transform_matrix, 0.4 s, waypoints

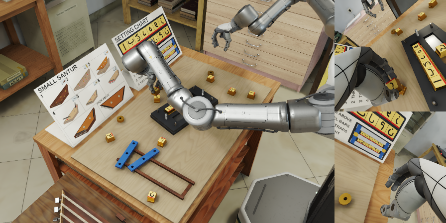R 624 -257 963, 0 -1 -100, 96 -29 0, 40, tips 14 23 134, 26 79 135, 7 79 135, -11 43 71. L 755 151 931, 1 0 -100, 12 99 0, 20, tips 15 -31 134, 26 -68 135, 6 -67 135, -11 -46 60. Base. Camera 163 1063 1843, 36 -62 -70, -86 -50 0
right matrix: 0.292 0.956 0.000 0.624 0.956 -0.292 -0.005 -0.257 -0.005 0.002 -1.000 0.963; gripper: 0.040; thumb: 0.014 0.023 0.134; index: 0.026 0.079 0.135; middle: 0.007 0.079 0.135; ring: -0.011 0.043 0.071
left matrix: -0.992 0.123 0.008 0.755 0.123 0.992 -0.002 0.151 -0.008 -0.001 -1.000 0.931; gripper: 0.020; thumb: 0.015 -0.031 0.134; index: 0.026 -0.068 0.135; middle: 0.006 -0.067 0.135; ring: -0.011 -0.046 0.060
base: 0.000 0.000 0.000

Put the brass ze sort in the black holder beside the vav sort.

right matrix: 0.292 0.956 0.001 0.623 0.956 -0.292 -0.006 -0.257 -0.006 0.003 -1.000 0.963; gripper: 0.041
left matrix: -0.723 0.690 0.002 0.707 0.690 0.723 0.000 0.107 -0.002 0.001 -1.000 0.932; gripper: 0.005; thumb: 0.016 -0.053 0.127; index: 0.024 -0.057 0.131; middle: 0.006 -0.056 0.130
